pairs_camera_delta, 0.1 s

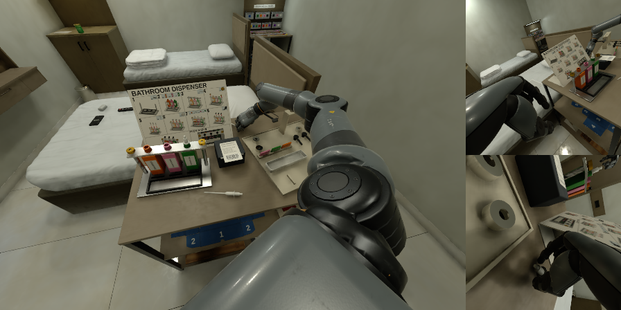R 49 -153 869, -26 25 93, -85 39 -34, 14, tips 17 25 124, 25 67 125, 6 44 75, -13 40 67. L -629 63 293, 34 58 74, -15 81 -57, 12, tips 17 -26 124, 25 -67 125, 6 -44 75, -13 -40 66. Base. Head -38 48. Camera 564, 0 -67 -74

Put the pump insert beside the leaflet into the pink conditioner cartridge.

R: position x=+0 y=+0 z=+0 grip=-3 thumb thumb_x=+0 thumb_y=+4 thumb_z=+0 index index_x=+0 index_y=-4 index_z=+0 middle middle_x=+0 middle_y=+0 middle_z=+0 ring ring_x=+0 ring_y=+0 ring_z=+0 | L: position x=+0 y=+0 z=+0 thumb thumb_x=+1 thumb_y=+0 thumb_z=+0 index index_x=+0 index_y=+1 index_z=+0 middle middle_x=+0 middle_y=+0 middle_z=+0 ring ring_x=+0 ring_y=+0 ring_z=+0
